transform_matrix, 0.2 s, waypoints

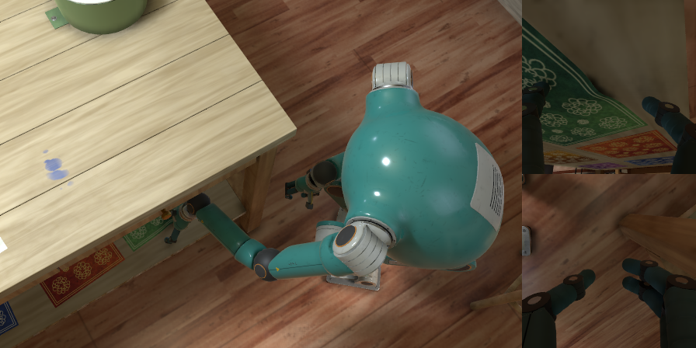R 292 -44 319, 23 -1 -97, 95 21 22, 30, tips 0 -24 145, 12 23 147, -12 23 147. L 688 144 245, 44 13 -89, -22 98 4, 113, tips 0 46 144, 12 -74 148, -12 -94 136. Camera 390 662 2124, 2 -38 -92, -97 -22 7
right matrix: -0.203 0.951 0.232 0.292 0.977 0.212 -0.014 -0.044 -0.063 0.224 -0.973 0.319; gripper: 0.030; thumb: 0.000 -0.024 0.145; index: 0.012 0.023 0.147; middle: -0.012 0.023 0.147
left matrix: -0.874 -0.215 0.437 0.688 -0.173 0.976 0.133 0.144 -0.455 0.041 -0.890 0.245; gripper: 0.113; thumb: 0.000 0.046 0.144; index: 0.012 -0.074 0.148; middle: -0.012 -0.094 0.136

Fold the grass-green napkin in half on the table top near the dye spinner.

right matrix: -0.203 0.951 0.232 0.292 0.977 0.212 -0.015 -0.044 -0.063 0.223 -0.973 0.319; index: 0.012 0.023 0.146; middle: -0.012 0.023 0.146
left matrix: -0.875 -0.218 0.432 0.687 -0.168 0.974 0.150 0.146 -0.453 0.059 -0.889 0.242; gripper: 0.116; index: 0.012 -0.081 0.143
